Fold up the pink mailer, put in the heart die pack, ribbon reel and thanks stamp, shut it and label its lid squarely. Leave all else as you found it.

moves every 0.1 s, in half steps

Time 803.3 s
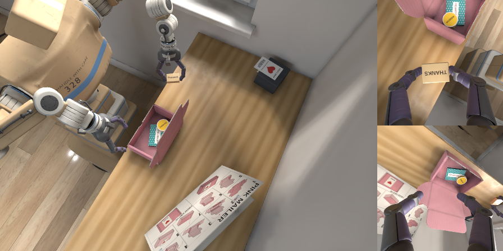C569 R442728327541591500497501600070t500456646i500543646e367667299 L481754403502591459400500496049t500524646i500458646e469683485

B524472495
B525470495
B520477497
B509489499
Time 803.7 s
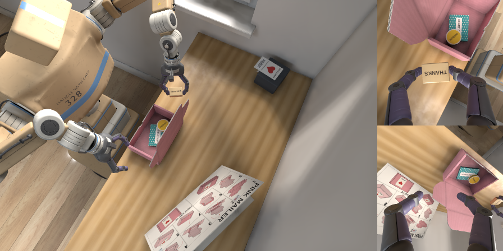C569 R445729310541591501499500600070t500456646i500543646e369667285 L484755386501592460400500497049t500524646i500458646e474683470

hold
hold
hold
hold
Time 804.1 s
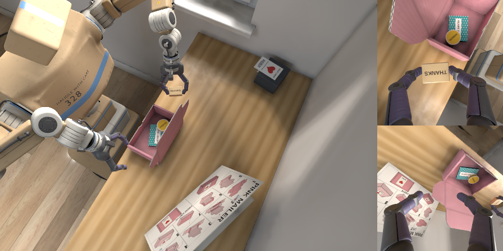C569 R444728312541591500499501600070t500456646i500543646e368666284 L484754387501591459400500497049t500524646i500458646e474682469

hold
hold
hold
hold
